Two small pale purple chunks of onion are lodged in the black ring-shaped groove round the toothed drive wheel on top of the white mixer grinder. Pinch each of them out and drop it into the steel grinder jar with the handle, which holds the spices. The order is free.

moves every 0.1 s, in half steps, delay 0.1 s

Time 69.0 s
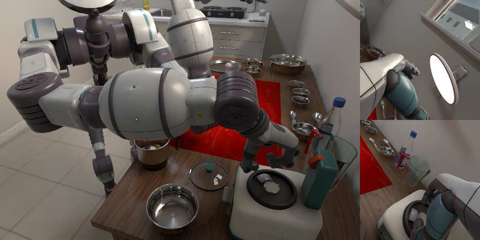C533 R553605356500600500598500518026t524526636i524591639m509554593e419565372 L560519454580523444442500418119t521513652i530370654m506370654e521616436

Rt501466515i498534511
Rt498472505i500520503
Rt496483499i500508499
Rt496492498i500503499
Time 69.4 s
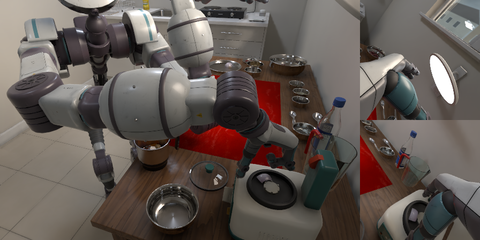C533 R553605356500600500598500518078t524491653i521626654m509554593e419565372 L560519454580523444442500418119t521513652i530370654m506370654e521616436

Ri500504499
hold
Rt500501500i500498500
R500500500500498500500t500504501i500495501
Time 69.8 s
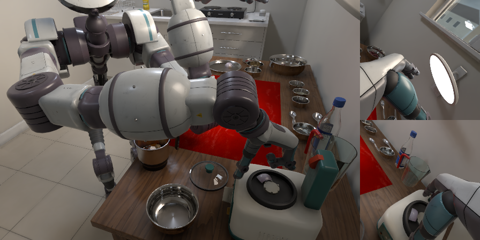C533 R553605356500600500598500518085t521486652i521629653m509554593e419565372 L560519454580523444442500418119t521513652i530370654m506370654e521616436

R500502500t500507501i500492501
R502502500500496500500t500510501i500491501
R502502500500496500500t500511501i500490501
R502502501500496500500t500511500i500490500
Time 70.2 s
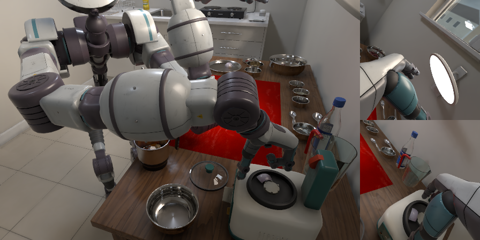C533 R554605356500600500598500520070t521496653i521619654m509554593e419565372 L560519454580523444443500418119t521513652i530370654m506370654e521616436

R502502501500496500500t500511500i500489500
R502502501500494500500t500510500i500489500
Rt500510500i500489500
R502504500500496502500t500510500i500489500
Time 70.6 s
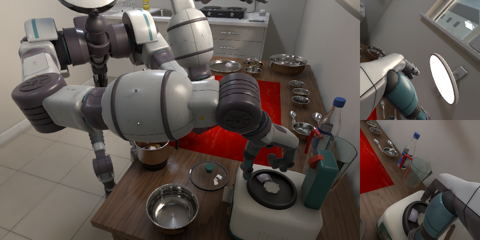C533 R554606356500600500597500523051t521509653i521605654m509554593e420566373 L560519454580523444443500418119t521513652i530370654m506370654e521616436

R502502500498496500500t500509500i500489500
R502502501498496500500t500509500i500489500
R502500500500496500500t500509500i500495500
R502502500500496500500t500510500i500496500
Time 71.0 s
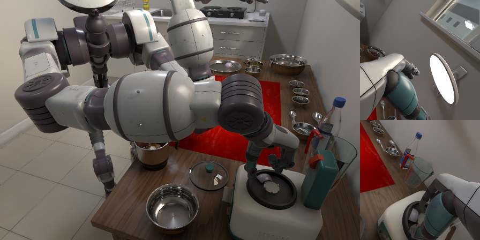C533 R554606356500600500597500526033t521520653i522592655m509554593e422566373 L560519454580523444443500418119t521513652i530370654m506370654e521616436

R502502500500496500500t500499500i500498500
R502502500500496500500t501506499i502489499m500500498
R502502500500496500500t500501500i500498500m500500501
Ri500499500m500500501
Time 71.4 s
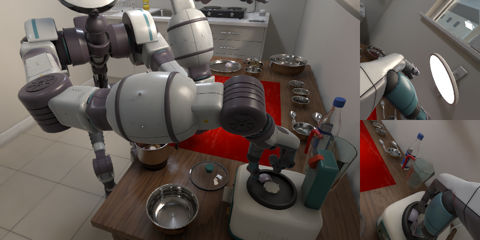C533 R555606356500600500596500528026t521524653i522588654m509554592e423566374 L560519454580523444443500418119t521513652i530370654m506370654e521616436

R500504502t501509499i501493499m500500499
R500504500t500502500i500501500m500501500
R500506500
R500506500m500500501
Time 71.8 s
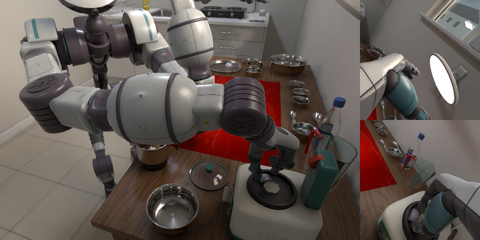C533 R555607356500600500596500529017t522531653i523583654m509554592e423567374 L560519454580523444442500418119t521513652i530370654m506370654e521616436

R500508502
R500506500
R500506500
R500508500
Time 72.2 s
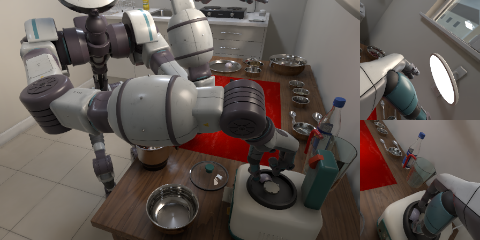C533 R555609356500600500596500529021t522529653i523587654m509554593e423568374 L560519454580523444442500418119t521513652i530370654m506370654e521616436

R500508500
R500506500
R500504500
R500504500
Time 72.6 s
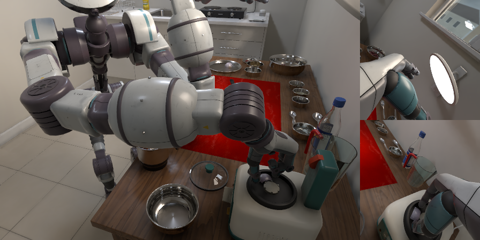C533 R555610356500600500596500529021t522529653i523587654m509554593e423568374 L560519454580523444442500418119t521513652i530370654m506370654e521616436

hold
Rt500499500
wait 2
R498502500
R498506500t500498500
R498510499
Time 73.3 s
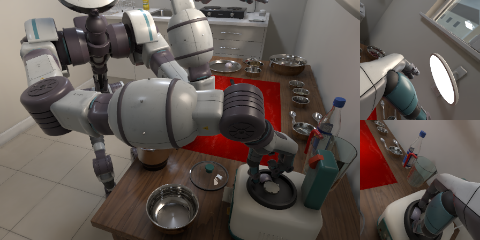C533 R555610356500600500596500529021t521530653i523587654m509554593e423569374 L560519454580523444442500418119t521513652i530370654m506370654e521616436

R500510498
R500508498t502497500
Rt502497501
R498504500t502496501
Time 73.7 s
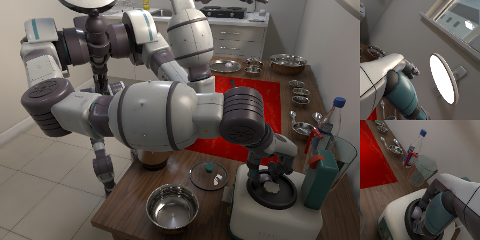C533 R555612356500600500596500529020t520530653i523587654m509554593e423570374 L560519454580523444442500418119t521513652i530370654m506370654e521616436

hold
Rt503496501
Rt503495501
R500502500t502498501
R500500502498504507500t501503500i500497500
R503496503495508515500t501504500
R505496505495512515500t501505500
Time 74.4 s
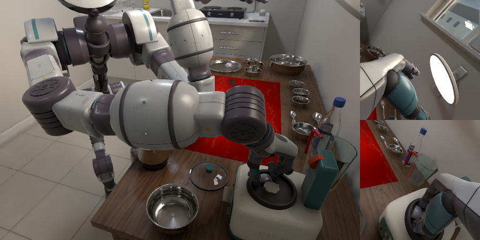C533 R555612356497600499596504528018t521531653i523586654m509554593e424569375 L560519454580523444443500418119t521513652i530370654m506370654e521616436

R505498503497512513500i500496500
R503498503498510509500e510478508
R503500503499510504500i500496500
R502500501499508502500i500499500
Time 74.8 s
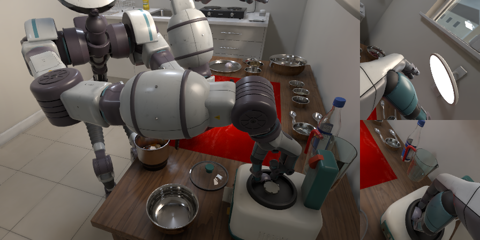C533 R555611357488599497597512520013t521535653i523583655m509554593e428564378 L560519454580523444443500418119t521513652i530370654m506370654e521616436

R500500502499506502500t500503499m500500497
R501500504t500505499i500498500m500500496
Rt500504499
R501502504m500500496
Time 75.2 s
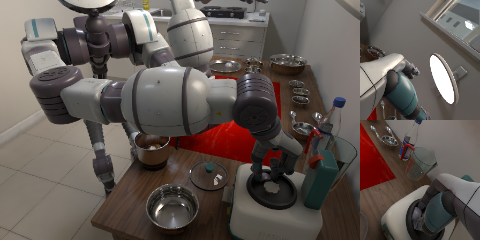C533 R555611357487599497598513516011t521537653i523582655m509554589e429563378 L560519454580523444442500418119t521513652i530370654m506370654e521616436

Ri501497499
hold
Rm500500499
Rt501503500i500498500m500500499
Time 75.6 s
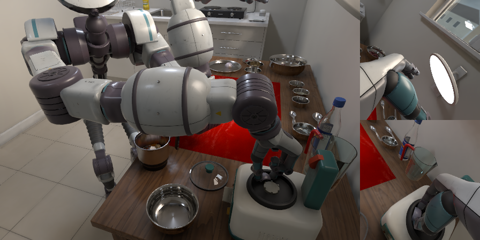C533 R555611357487599497598513516010t521537653i523581654m509554586e428563378 L560519454580523444442500418119t521513652i530370654m506370654e521616436

hold
hold
hold
Rt501502500
